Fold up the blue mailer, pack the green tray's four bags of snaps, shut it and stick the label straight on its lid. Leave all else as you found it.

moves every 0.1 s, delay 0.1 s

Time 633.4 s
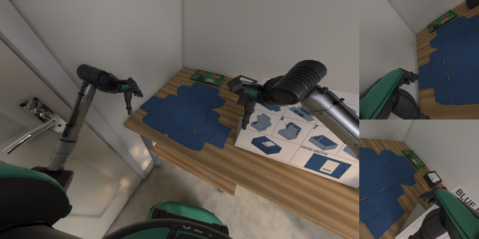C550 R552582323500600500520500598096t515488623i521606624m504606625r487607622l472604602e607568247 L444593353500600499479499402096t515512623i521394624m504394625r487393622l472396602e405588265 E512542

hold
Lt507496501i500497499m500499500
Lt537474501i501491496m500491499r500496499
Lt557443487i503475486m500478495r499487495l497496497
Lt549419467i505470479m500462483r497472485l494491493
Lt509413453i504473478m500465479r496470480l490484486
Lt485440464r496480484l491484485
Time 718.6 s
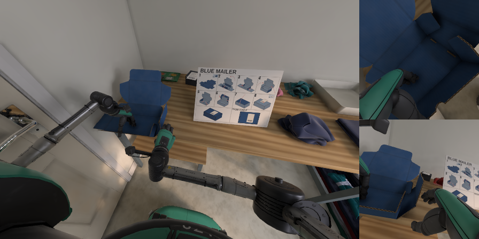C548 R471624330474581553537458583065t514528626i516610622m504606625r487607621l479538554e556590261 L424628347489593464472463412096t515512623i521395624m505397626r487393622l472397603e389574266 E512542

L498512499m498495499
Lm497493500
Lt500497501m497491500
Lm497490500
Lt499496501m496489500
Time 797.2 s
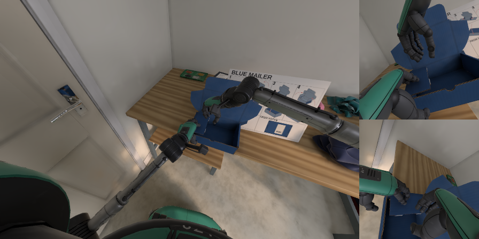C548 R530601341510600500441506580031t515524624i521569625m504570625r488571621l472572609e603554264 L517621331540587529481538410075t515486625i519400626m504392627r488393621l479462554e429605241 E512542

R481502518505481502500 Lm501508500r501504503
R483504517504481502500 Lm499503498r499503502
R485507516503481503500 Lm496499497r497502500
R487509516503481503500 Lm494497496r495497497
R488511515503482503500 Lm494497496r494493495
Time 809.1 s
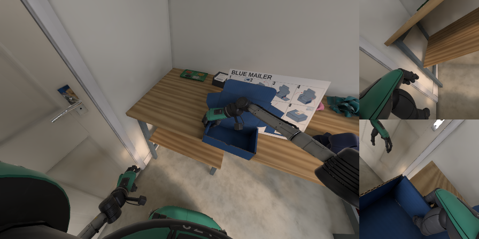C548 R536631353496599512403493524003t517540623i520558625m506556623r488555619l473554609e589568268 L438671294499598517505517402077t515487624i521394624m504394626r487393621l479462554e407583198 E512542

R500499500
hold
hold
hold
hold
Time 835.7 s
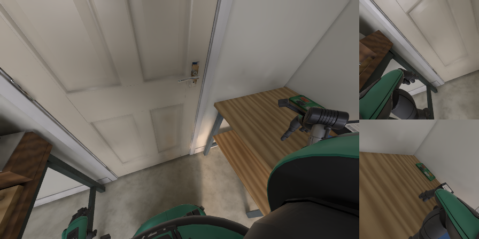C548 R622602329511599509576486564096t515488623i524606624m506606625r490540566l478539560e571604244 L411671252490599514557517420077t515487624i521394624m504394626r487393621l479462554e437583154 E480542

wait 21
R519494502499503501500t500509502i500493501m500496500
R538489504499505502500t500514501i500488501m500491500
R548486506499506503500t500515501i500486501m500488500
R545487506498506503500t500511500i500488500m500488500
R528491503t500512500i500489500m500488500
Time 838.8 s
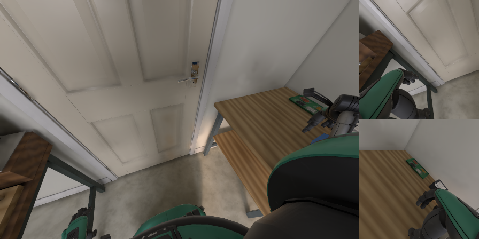C548 R642596332507600505582491557053t515513625i524581626m506581625r490540566l478539560e582598256 L411671252490599514557517420077t515487624i521394624m504394626r487393621l479462554e437583154 E480542

Rt500501500i500499500m500498500r500499500l501500500 B501500500
Rt500509499i500495500m500494500r500500499l500500499 B506497500
Rt499496500i500502500m500500501r500500501l500500501 B516492500
Ri500502500 B526487500
B535484500
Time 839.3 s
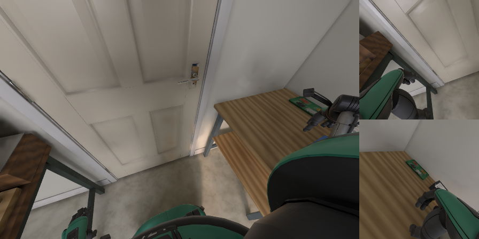C547 R642596332507600506582490557044t515518624i524577625m506577625r490540566l479539559e582599256 L411671253490598515557518420077t515487624i521394624m504394626r487393621l479462554e437583154 E480542

Rm500501500 B541481501
B544479500
B543479500
B540481500
B534483500
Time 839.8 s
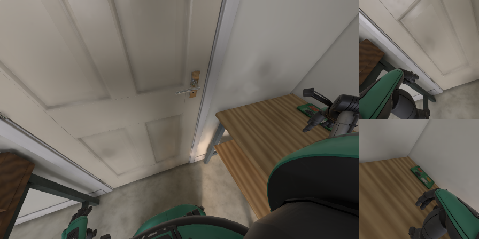C548 R642597332507600505582491557049t515515624i524578625m506579626r490540566l479539560e582598253 L411671252490599514557517420077t515487624i521394624m504394626r487393621l479462554e436583151 E480542

B526487500
B517492500
B508496500
B505492500
B508483500
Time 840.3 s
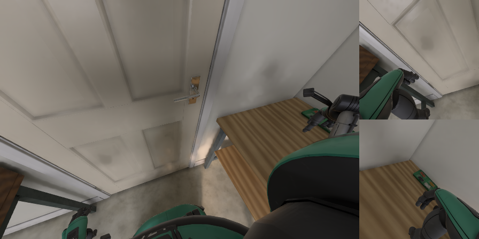C548 R642597331507600505582491557049t515515624i524578625m506579626r490540566l479539560e582598255 L411671252490599514557517419077t515487624i521394624m504394626r487393621l479462554e437583153 E480543

R502501501 B515473500
B521463500
B525455501
B528448501
B530444500
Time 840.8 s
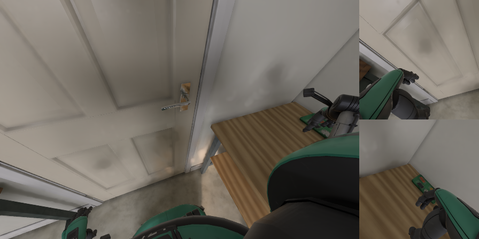C548 R642597331507600505582491557049t515515624i524578625m506579626r490540566l479539560e580598253 L411671252490599514557517420077t515487624i521394624m504394626r487393621l479462554e435583151 E480542

B532441500
B533440500
B533441500
B531444500
B529448500
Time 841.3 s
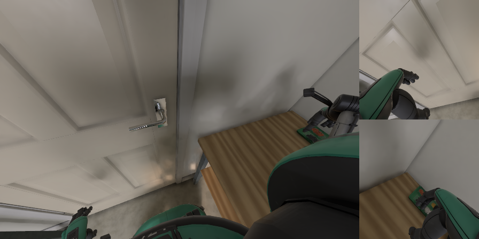C548 R642597331507600505582491557049t515515624i524578625m506579626r490540566l479539560e580598252 L411671252490599514557517419077t515487624i521394624m504394626r487393621l479462554e434583151 E480542

B525455500
B520463500
B515472501
B510482500
hold
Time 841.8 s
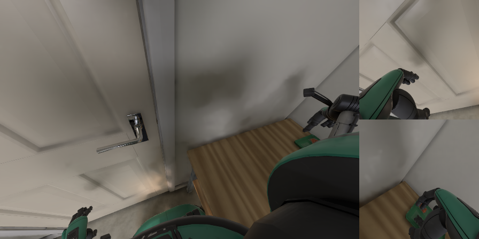C548 R642597331507600505582491557049t515515624i524578625m506579626r490540566l479539560e582598255 L411671252490599514557517419077t515487624i521394624m504394626r487393621l479462554e436583153 E480543

hold
hold
hold
hold
hold
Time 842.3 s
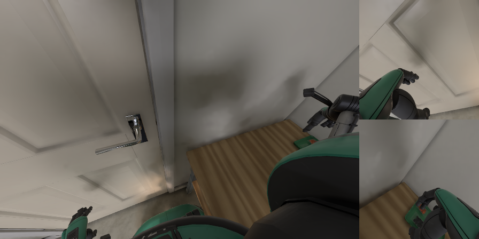C548 R642596332507600505582491557049t515515624i524578625m506579626r490540566l479539560e582598256 L411671252490598514557517420077t515487624i521394624m504394626r487393621l479462554e437583154 E480542

hold
hold
R516508494497499500500
R533518489494497499500
R542523487493496499500
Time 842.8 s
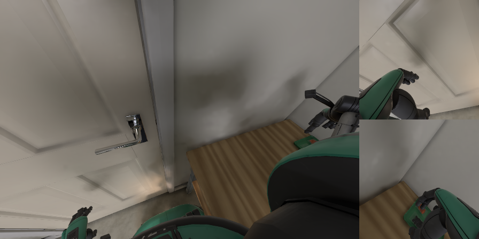C548 R647599330507600502581492558049t515515624i524578625m506579626r490540566l479539560e583598255 L411671252490599514557517420077t515487624i521394624m504394626r487393621l479462554e437583154 E480542

R541523487493496499500
R540523486493496499500
R537525487493497499500
R528529490495498499500
R517531495
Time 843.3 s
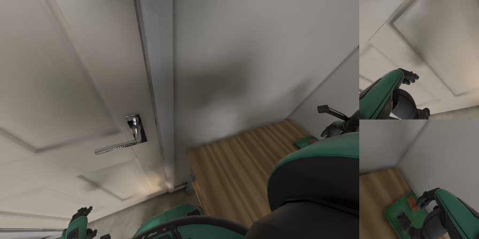C548 R667611323508599490577500563049t515515624i524579625m506579626r490540566l479539560e591593253 L411671252490599514557517420077t515487624i521394624m504394626r487393621l479462554e437583154 E480542

R508521498
hold
hold
hold
R500512499502504501500
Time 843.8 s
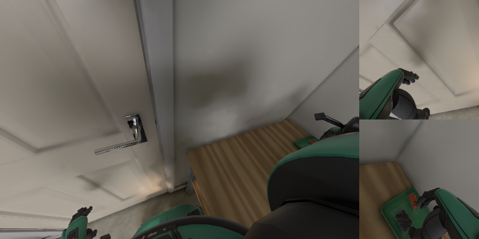C548 R670618322509599489577500564049t515515624i524579625m506579626r490540566l479539560e591593253 L411671252490599514557517420077t515487624i521394624m504394626r487393621l479462554e437583154 E480542

R501524499503507502500
R501528500503508503500
R501523500502506502500
R500519500
R500515500
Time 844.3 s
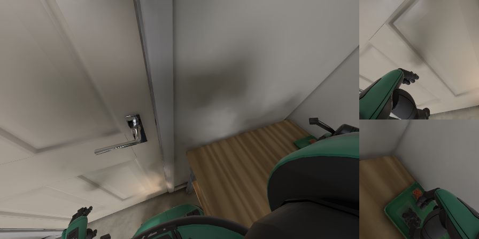C548 R670629322505600492583500556049t515515624i524579625m506579626r490540566l479539560e588595254 L411671252490599514557517420077t515487624i521394624m504394626r487393621l479462554e437583154 E480542

R500508500
hold
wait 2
Rt500505500i500495500m500495500
hold
Rt500505500i500495500m500495500
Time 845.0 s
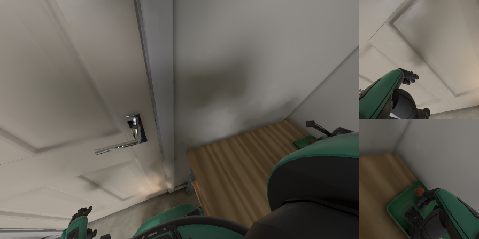C548 R670632322505600493583500556049t515515624i524578625m506579626r490540566l479539560e587596254 L411671252490599514557517420077t515487624i521394624m504394626r487393621l479462554e437583154 E480542

Rt500504500i500495500m500495500
Rt500504500i500495500m500495500
Rt500504500i500494500m500495500
R500501500500500500500t500504500i500494500m500494500
Rt500504500i500493500m500494500
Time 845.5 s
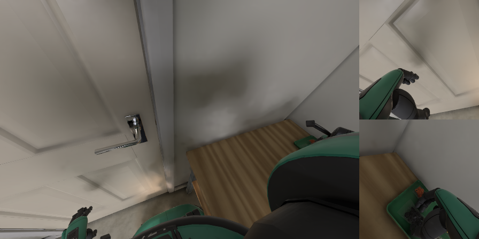C548 R670632322505600493583500556035t515522624i524573626m506569626r490540566l479539560e587596254 L411671252490599514557517420077t515487624i521394624m504394626r487393621l479462554e437583154 E480542

Rt500505500i500493500m500494500
Rt500505500i500491499m500494499
Rt500505500i500491499m500494499
Rt500506500i500491499m500494500
Rt500506500i499493500m500495500
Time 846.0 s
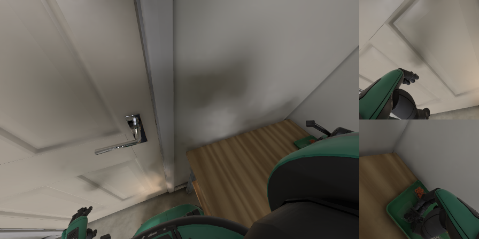C548 R670632322505600493583499556022t515526625i524565626m506561625r490540566l479539560e587596254 L411671252490599514557517420077t515487624i521394624m504394626r487393621l479462554e437583154 E480542

Rt500507499i499492499m500494499
Rt500507499i499492499m500493499
Rt500507499i500491499
Rm500494499
Rt501507500i499492499m500494500
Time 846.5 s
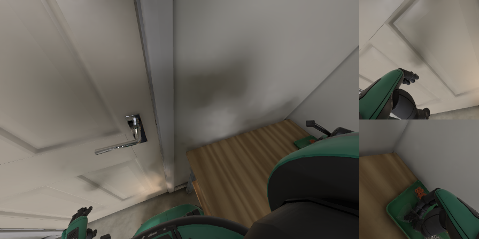C548 R670632322505600493583499556009t514532625i524558626m506554626r490540566l479539560e587596254 L411671252490599514557517420077t515487624i521394624m504394626r487393621l479462554e437583154 E480542

R499501500i499492498m500494499
Rt501503499i499492498m500494499
Rt502514496i498493498m499492496l500500499
Rt504532487i495486494m497485491r500500497l500500497
Rt507546475i493479489m496478485
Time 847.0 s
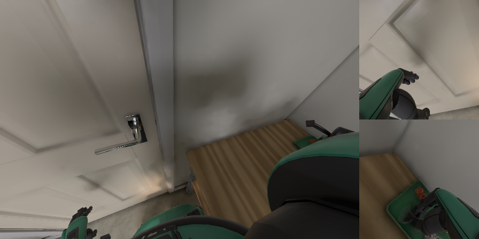C548 R670632322505600493583500556002t514533625i524551626m507550627r490540566l479539560e587596254 L411671252490599514557517420077t515487624i521394624m504394626r487393621l479462554e437583154 E480542

Rt507548471i493476487m496476483r500500497l501500497
Rr500500497l501501498
Rr500500497l501501498
Rr500500497l500500498
Rr500500497l500500498
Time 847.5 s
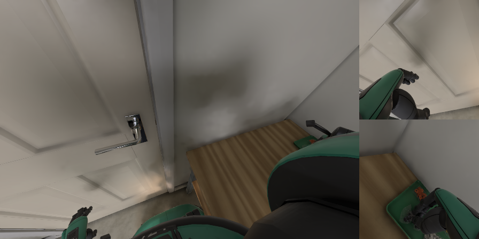C548 R670632322505600493583500556000t517538624i525551626m506550626r490540561l479540556e588596254 L411671252490598514557517420077t515487624i521394624m504394626r487393621l479462554e437583154 E480542

Rt505544473l500500498
Rr500501498l500501498
Rm497477484r500501498l500501498
hold
Rr499501499l500501499
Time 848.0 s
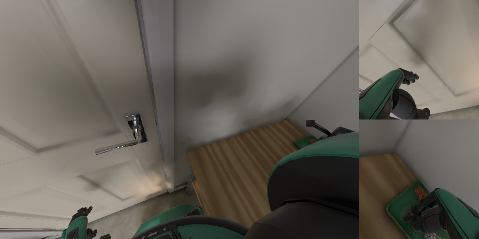C548 R670631322505600493583500556000t519541623i526554627m506548626r490541558l478541552e588596254 L411671252490599514557517420077t515487624i521394624m504394626r487393621l479462554e437583154 E480542

Rl500501499
Rr500501499
R501502500r500502499
R501497500
R501491500i490472486
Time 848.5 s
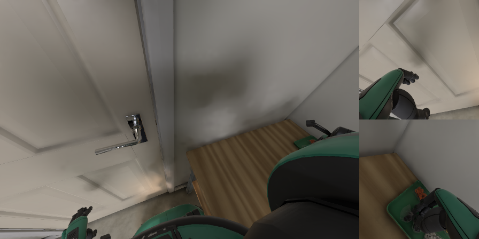C548 R670631322505600493583500556000t519541623i526554627m506546625r490542556l478542551e588596254 L411671252490599514557517420077t515487624i521394624m504394626r487393621l479462554e437583154 E480542

R501486500
R500483500
R499478500i490470485m498485488
R498473500m498488490
R495469501501500500500
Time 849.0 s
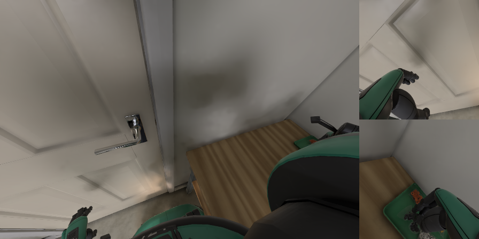C548 R670626322505600493583500556000t520543623i526556627m505539621r490543556l478542551e589595254 L411671252490598514557517420077t515487624i521394624m504394626r487393621l479462554e437583154 E480542

R488468503
R477469507503500500500
R467471510504499499500
R461473511505499499500
R459473512505499499500
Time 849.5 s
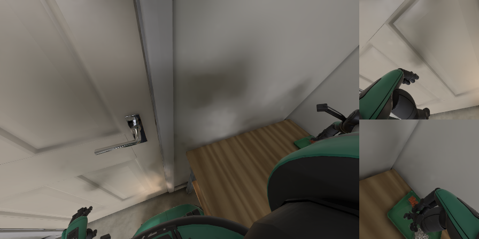C548 R661609325506600497583497556000t520544622i526557628m505539621r490543556l478542551e587596254 L411671252490599514557517420077t515487624i521394624m504394626r487393621l479462554e437583154 E480542

R459473513505499500500
R462475512504499500500e493503502
R476485508e497501501
R491495503
hold
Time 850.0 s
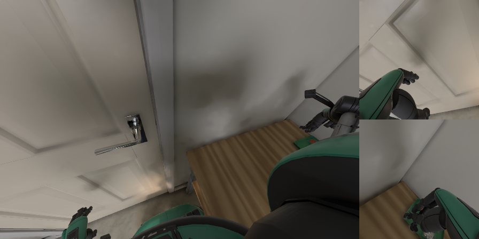C548 R642596330508600505582491556000t520544623i526557628m505539621r490543556l478542551e582599255 L411671252490599514557517420077t515487624i521394624m504394626r487393621l479462554e437583154 E480542

hold
hold
R500499500
hold
hold
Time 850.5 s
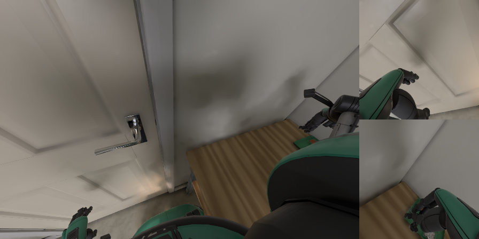C548 R642597331507600505582491556000t520544623i526557628m505538621r490543556l478542551e582599255 L411671252490599514557517420077t515487624i521394624m504394626r487393621l479462554e437583154 E480542

R501499500
hold
hold
hold
hold
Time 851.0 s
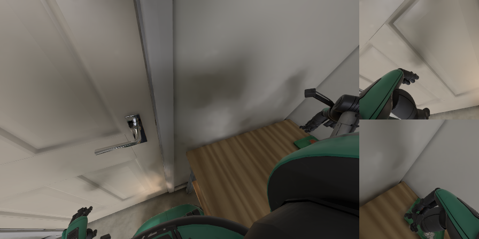C548 R642596331507600505582491556000t520544623i526557628m505538621r490543556l478542551e582598255 L411671252490599514557517420077t515487624i521394624m504394626r487393621l479462554e437583154 E480542

hold
hold
hold
hold
hold
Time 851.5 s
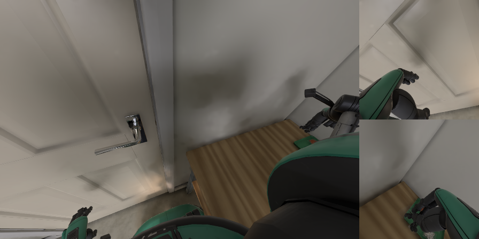C548 R642596331507600505582491556000t520544623i526557628m505536619r490543556l478542551e582598255 L411671252490599514557517420077t515487624i521394624m504394626r487393621l479462554e437583154 E480542

hold
hold
hold
hold
B499502500
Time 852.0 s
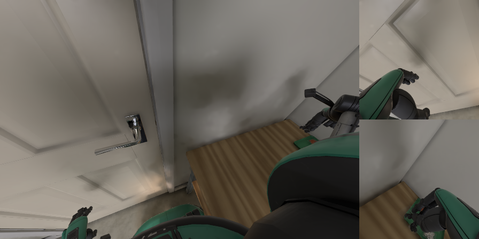C548 R642596331507600505582491556000t519544623i526557627m505536619r490543556l478542551e582598255 L411671252490599514557517420077t515487624i521394624m504394626r487393621l479462554e437583154 E480542

B497506500
B494511500
B491516500
B488520500
Rm499491493 B486525500
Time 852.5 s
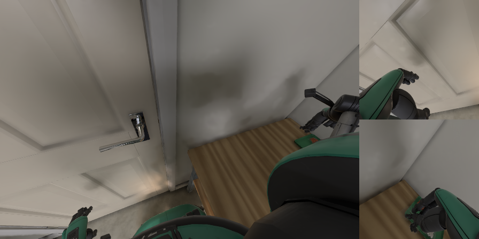C548 R642597330507600504582492557000t519544623i526557627m505536619r490543556l478542551e582598255 L411671252490599514557517420077t515487624i521394624m504394626r487393621l479462554e436583153 E480543

B483529500
B481533500
B479537500
R499499499 B478540500
B476543500
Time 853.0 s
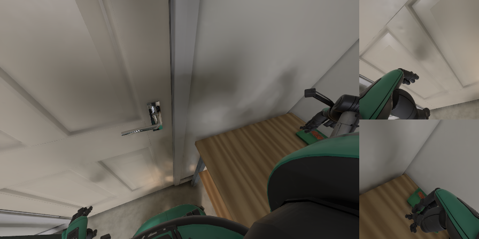C548 R642597331507600505582491556000t519544623i526557627m505536619r490543556l478542551e580598253 L411671252490599514557517420077t515487624i521394624m504394626r487393621l479462554e435583152 E480542

B474545501
B473547501
B473548500
B472549500
B472549500
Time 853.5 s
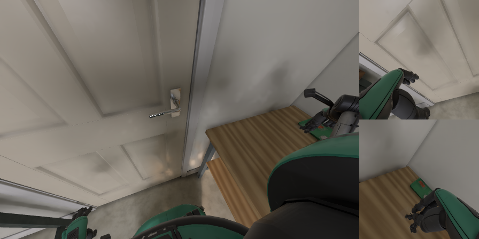C548 R642597331507600505582491556000t519544623i526557627m505535619r490543556l478542551e580598253 L411671252490598514557517420077t515487624i521394624m504394626r487393621l479462554e435583152 E480542

B472549500
B473548500
B473547500
B474546500
Rt504538475 B475544500
